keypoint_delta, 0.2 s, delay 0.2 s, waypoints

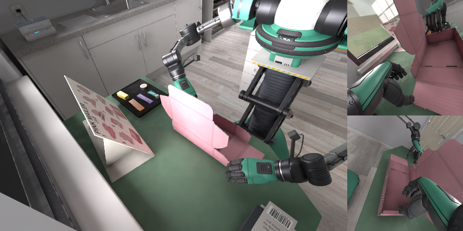R 32 545 590, 8 100 4, 39 0 -92, 30, tips 15 24 124, 21 69 125, 4 69 125, -12 70 121, -28 72 109. L 179 599 300, -23 93 28, 96 27 -10, 60, tips 15 -9 124, 21 -84 126, 4 -84 125, -13 -84 122, -28 -87 110. Base. Camera 643, -6 71 70, 100 9 0

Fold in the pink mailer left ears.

R512500501532497498502498499t500500499i500500500m500500500l500499500 L475506526503503497495500498t500500500i500500500m500500500r500500500 B500500500
